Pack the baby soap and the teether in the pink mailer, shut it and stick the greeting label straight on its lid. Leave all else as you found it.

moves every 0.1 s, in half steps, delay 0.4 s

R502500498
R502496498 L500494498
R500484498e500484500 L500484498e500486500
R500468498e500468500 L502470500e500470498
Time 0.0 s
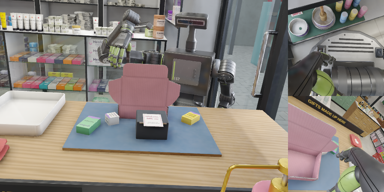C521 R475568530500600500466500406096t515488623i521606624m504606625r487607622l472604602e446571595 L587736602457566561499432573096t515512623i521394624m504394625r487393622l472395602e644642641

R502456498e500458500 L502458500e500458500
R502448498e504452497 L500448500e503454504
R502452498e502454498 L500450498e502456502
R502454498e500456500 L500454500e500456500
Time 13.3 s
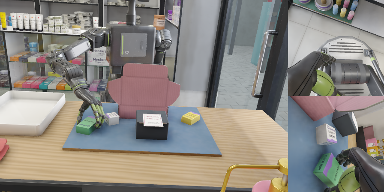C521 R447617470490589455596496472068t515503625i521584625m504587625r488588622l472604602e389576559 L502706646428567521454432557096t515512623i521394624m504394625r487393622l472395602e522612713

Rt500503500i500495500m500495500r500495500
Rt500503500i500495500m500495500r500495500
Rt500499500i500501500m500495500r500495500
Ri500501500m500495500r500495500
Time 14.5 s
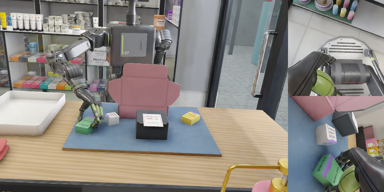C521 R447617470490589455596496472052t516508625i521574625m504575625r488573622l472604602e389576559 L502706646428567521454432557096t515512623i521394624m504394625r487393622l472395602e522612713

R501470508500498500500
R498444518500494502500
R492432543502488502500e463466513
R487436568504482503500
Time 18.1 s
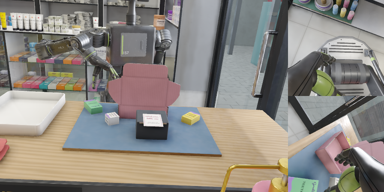C521 R454593517508594467598499522085t515496625i521595626m504596626r487597622l472597606e371565569 L502706646428567521454432557096t515512623i521394624m504394625r487393622l472395602e522612713

R473534497508480501500
R489544495504490501500
R499536496500496502500
R502516498
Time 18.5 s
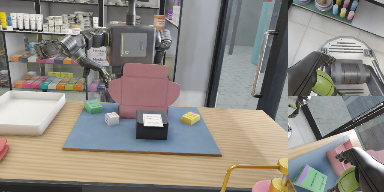C521 R443595519516596478588496547093t515493624i521601626m504601625r487601622l472600605e371566570 L502706646428567521454432557096t515512623i521394624m504394625r487393622l472395602e522612713

R502500500500500500500
R502498500
Rt500501500m500499500l500499500
R504512497t500506500i500498500m500495500r500496500l500496502
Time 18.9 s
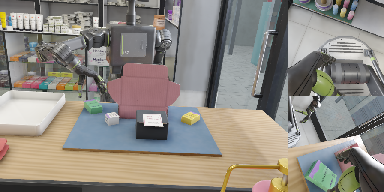C521 R440603518517597482585495553093t515493624i521601626m504601625r487601622l472600604e372569570 L502706646428567521454432557096t515512623i521394624m504394625r487393622l472395602e522612713

R506530497l500496502
R507544495t500506500i500497499m500495500r500496500l500495502
R507546495t500506500i500497499m500495500r500496500e502506500
R507542495t500506500i500497500m500495500r500496500l500497501e504510499
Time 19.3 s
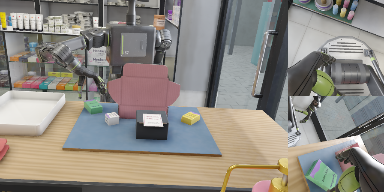C521 R440603518518597482585494553092t515494624i521601626m504600625r487601622l472599605e372569570 L502706646428567521454432557096t515512623i521394624m504394625r487393622l472395602e522612713

R505534495t500506500i500495500m500495500r500496500l500491501e504510499
R504522497t500505500i500494500m500495500r500496500
R502506498t500505500m500495500r500495500l500493501
R502500500t500505500i500495500m500495500r500495500l500494500
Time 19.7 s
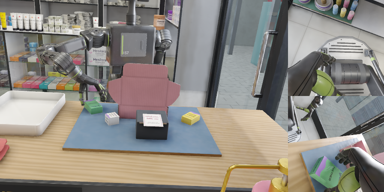C521 R441613517517597482585495553076t515503624i521596625m504592625r487595622l473592608e373571570 L502706646428567521454432557096t515512623i521394624m504394625r487393622l472395602e522612713

Rt500505500i500495500m500495500r500495500l500494500
Rt500504500i500495500m500495500r500495500l500495500
Rt500504500i500495500m500495500r500495500l500494500
Rt500504500i500495500m500495500r500495500l500494500
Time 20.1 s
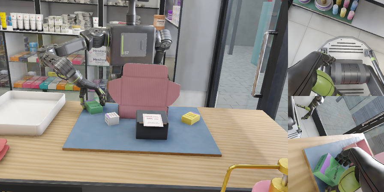C521 R442616517518597482585494553064t515509624i521589625m504586625r488589622l472582609e373572570 L502706646428567521454432557096t515512623i521394624m504394625r487393622l472395602e522612713

Ri500495500m499500500r500495500l500495500
Rt499499500i500495500r500495500l500495500
Ri500495500m500501500r500495500l500495500
Rt500505500i500499500m501498500r500499500l500506500
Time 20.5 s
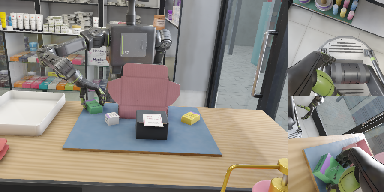C521 R442616517517597482585494553054t515513624i521583625m504581625r488583622l472574609e373572570 L502706646428567521454432557096t515512623i521394624m504394625r487393622l472395602e522612713

Rt501513499i500498500m501496500
Rt501519498i500496499m500495499r500499500
Rt501515498i500494499
Rt500515498i500491499m500494499l500499500
